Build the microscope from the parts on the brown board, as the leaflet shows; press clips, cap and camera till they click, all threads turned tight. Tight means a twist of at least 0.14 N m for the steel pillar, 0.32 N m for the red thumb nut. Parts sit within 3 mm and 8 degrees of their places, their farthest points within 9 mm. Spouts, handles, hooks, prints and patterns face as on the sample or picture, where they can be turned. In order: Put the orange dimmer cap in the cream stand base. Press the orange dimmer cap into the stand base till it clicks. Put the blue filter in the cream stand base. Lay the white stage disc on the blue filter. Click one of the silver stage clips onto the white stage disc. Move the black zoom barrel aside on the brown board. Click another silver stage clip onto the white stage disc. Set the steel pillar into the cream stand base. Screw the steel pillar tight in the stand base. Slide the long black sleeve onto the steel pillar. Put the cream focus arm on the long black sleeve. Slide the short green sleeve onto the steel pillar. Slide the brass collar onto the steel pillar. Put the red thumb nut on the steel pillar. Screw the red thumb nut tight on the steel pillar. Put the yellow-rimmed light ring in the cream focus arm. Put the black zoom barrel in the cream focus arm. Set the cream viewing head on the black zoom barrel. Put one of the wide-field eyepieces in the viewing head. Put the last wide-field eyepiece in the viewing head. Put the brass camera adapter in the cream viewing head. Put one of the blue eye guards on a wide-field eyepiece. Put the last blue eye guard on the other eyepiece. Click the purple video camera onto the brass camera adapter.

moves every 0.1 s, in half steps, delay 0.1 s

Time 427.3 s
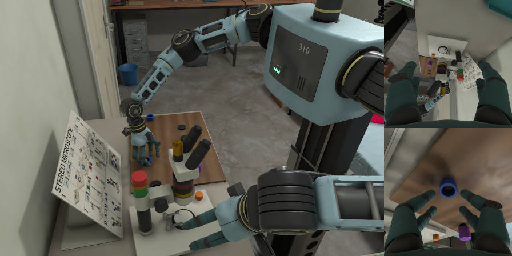C536 R460694461524596487548500588044t518470631i519530631m481530631r481470631e497596505 L516618335475584548411500454112t519566631i519434631m481434631r481566631e606564309

hold
hold
hold
R502500501t500505500i500494500m500494500r500506500
Rt500511500i500488500m500488500r500512500
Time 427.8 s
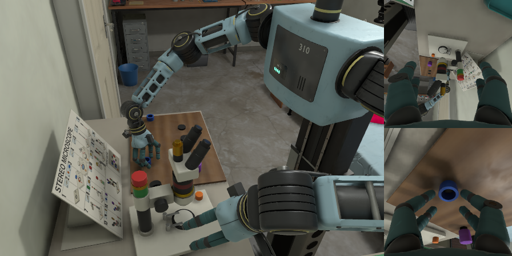C536 R460695461523596487548500588044t518470631i519530631m481530631r481470631e497596505 L516618335475584548411500454112t519566631i519434631m481434631r481566631e606564309

Rt500511500i500488500m500488500r500512500
Rt500511500i500488500m500488500r500512500
Rt500501500i500498499m500491500r500509500
Rt500513495i500478492m500483493r500516493
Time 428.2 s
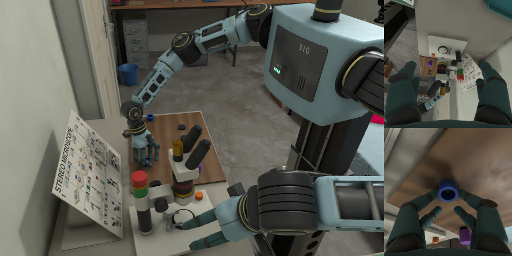C536 R460695461523596487548500588031t518478632i519524632m481517631r481483631e497596505 L516618335475584548411500454112t519566631i519434631m481434631r481566631e606564309

Rt500525488i500461479m500469481r500530481
Rt500534481i500451466m500463469r500537470
R502500501t500532482m500471476r500529476
Rt500533483i500449465m500470476r500530477
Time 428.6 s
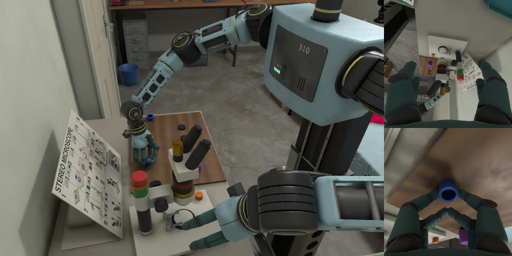C536 R460695461523596487548500588028t518480630i519524632m481504626r481495626e497596505 L516618335475584548411500454112t519566631i519434631m481434631r481566631e606564309

R502492501i500450465
R501478503e495482507
R504454501499498502500
R504424501498494506500
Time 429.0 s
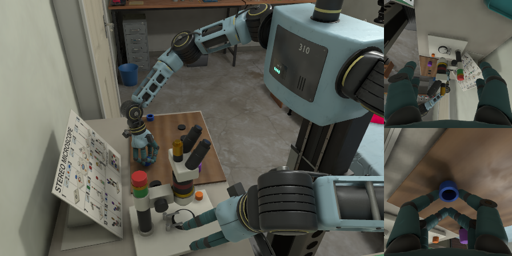C536 R460693461523596487548500588028t518480630i519524632m481504626r481495626e496594506 L516618335475584548411500454112t519566631i519434631m481434631r481566631e606564309

R510394497498488510500
R515372493497482514500
R525362484496478518500
R534360477496474518500
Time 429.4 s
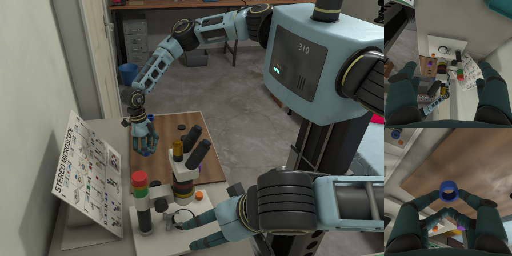C536 R461676460518598488542504591028t518480630i519524632m481504626r481495626e497582518 L516618335475584549411500454112t519566631i519434631m481434631r481566631e606564309

R544364467497474518500
R553368460497472518500
R562376453499472519500
R571382447499472519500e503456510
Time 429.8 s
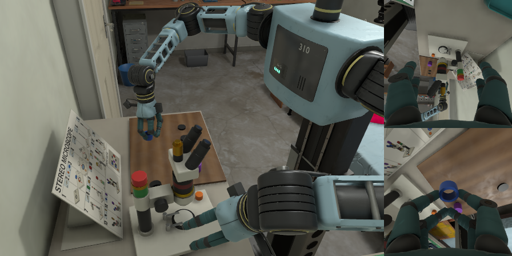C536 R468653455508599488527510596028t518480630i519524632m481504626r481495626e500574525 L516618335475584549411500454112t519566631i519434631m481434631r481566631e606564309

R578390439499474519500
R585398433500474517500
R590406429502474518500
R593410428502472518500
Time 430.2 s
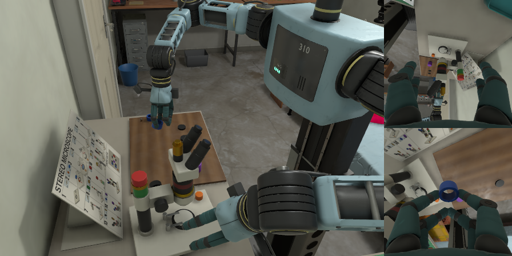C536 R481635444498599488511512599028t518480630i519524632m481504626r481495626e499567524 L516618335475584549411500454112t519566631i519434631m481434631r481566631e606564309

R595410429504472518500
R595410429504472518500
R596412427504474518500e469444405
R594414424504474518500e473436394
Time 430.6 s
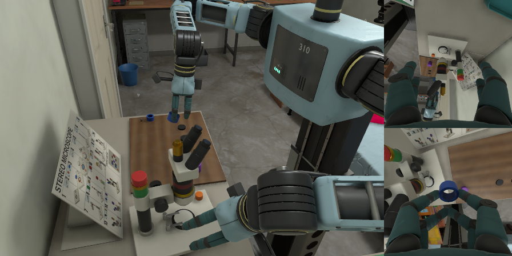C536 R496620432488599490493510599028t518480630i519524632m481504626r481495626e493560512 L516618335475584548411500454112t519566631i519434631m481434631r481566631e606564309

R591420421504474518500e483432380
R588430418504474517500
R572454422505478515500
R546484434504482512500
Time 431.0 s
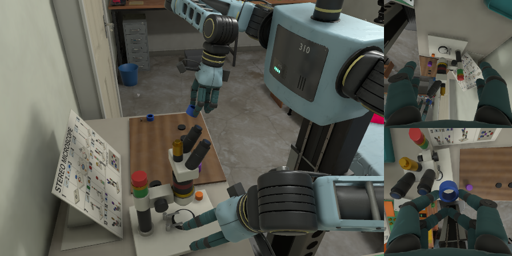C536 R511607419479597490478505597028t518480630i519524632m481504626r481495626e491549491 L516618335475584548411500454112t519566631i519434631m481434631r481566631e606564309

R520510452502488507500
R500524472
R493524489
Rt501532484i499450464
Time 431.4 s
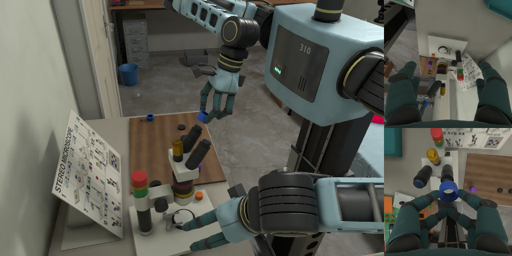C536 R514608410476597491472502596028t518480630i519524632m481504626r481495626e491549483 L516618335475584549411500454112t519566631i519434631m481434631r481566631e606564309

hold
hold
hold
hold
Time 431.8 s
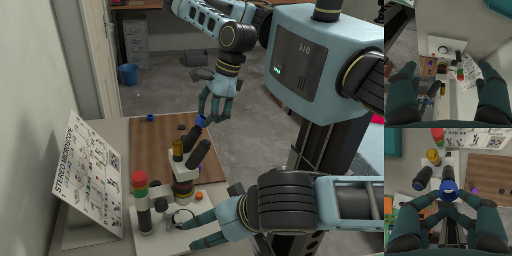C536 R513610410476596490471503596028t519480630i519523632m481504626r481495626e491549483 L516618335475584549411500454112t519566631i519434631m481434631r481566631e606564309

hold
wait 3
R500500504
hold
hold
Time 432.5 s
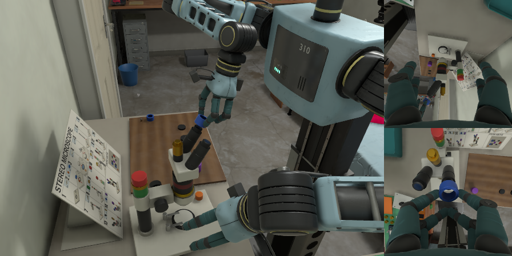C536 R513610410476596490471503596028t519480630i519523632m481504626r481495626e491550483 L516618335475584549411500454112t519566631i519434631m481434631r481566631e606564309

hold
R501500503502500501500
R501504503506504502500
R500508500507504503500
R498512499
